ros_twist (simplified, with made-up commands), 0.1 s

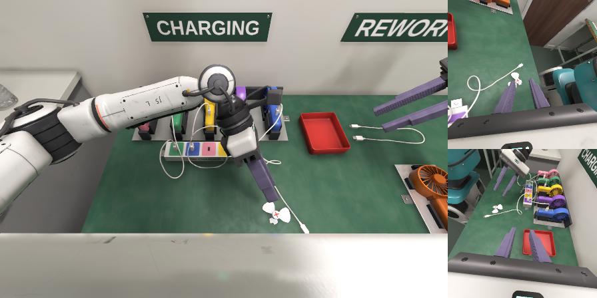R 429 -366 197, 0 70 -71, 100 0 -1, 38. L 292 -105 111, -49 -46 -74, -86 9 50, 38. Base. Head 0 58. Camera 139 0 529, 53 0 -85, 0 -100 0

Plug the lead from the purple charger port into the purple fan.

right_twist: {linear: {x: 0.000, y: 0.000, z: 0.000}, angular: {x: 0.00, y: 0.00, z: 0.00}}
right_gripper: {position: 0.038}
left_twist: {linear: {x: -0.047, y: -0.116, z: -0.037}, angular: {x: -0.56, y: -0.39, z: -1.08}}
left_gripper: {position: 0.038}
cmd_vel: {linear: {x: 0.000, y: 0.000}, angular: {z: 0.00}}
head: {pan: 0.00, tilt: 0.00}
